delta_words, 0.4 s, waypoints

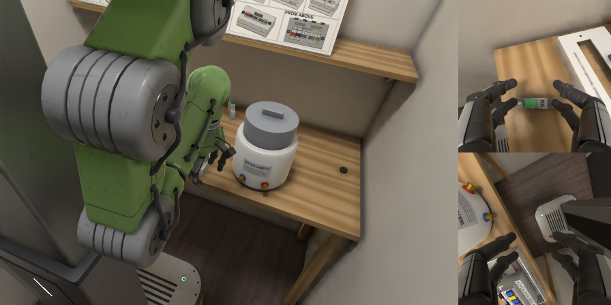R -20 525 486, 0 100 0, -68 0 -73, 58, tips 19 -37 146, 18 37 146, -18 37 147, -18 -37 146. L -439 581 805, -47 80 38, 62 0 78, 58, tips 18 37 146, 18 -36 147, -18 -38 147, -18 38 147. Base. Camera 1442, 6 68 73, 100 -8 0

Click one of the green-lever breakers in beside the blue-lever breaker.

R tipaway 0 open 1t500500500i500500500m500500500r500499500 L down 11 away 1 tipaway 0 open 1t500500500m500500500r500501501 B500500500
